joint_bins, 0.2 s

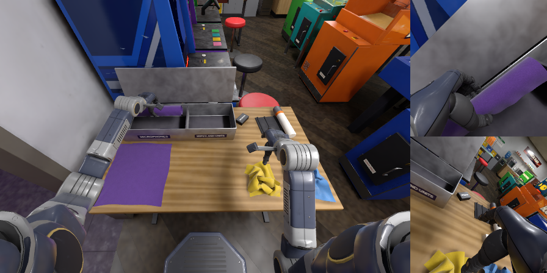R joints 53 6 -51 125 -2 -82 9, 452 -234 143, 17 -3 -98, 97 -16 18, 96, tips 15 -12 123, 21 101 126, 4 107 125, -13 107 121, -28 102 103. L joints 34 49 -51 65 28 -44 11, 711 254 117, 31 -2 -95, -95 6 -31, 42, tips 18 -10 125, 21 -67 126, 4 -67 126, -12 -66 122, -27 -60 109. Torso joints 605. Base. Head 0 52. Camera 109 1 659, 61 0 -79, 0 -100 0

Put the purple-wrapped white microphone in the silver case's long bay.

128 128 128 128 128 128 128 255 128 128 128 128 128 128 128 128 128 128 128 128 128 128 128 128 128 128 128 128 128 128 71 128 128 128 128 128 128 128 128 128 128 128 128 128 128 128 128 128 128 128 128 128
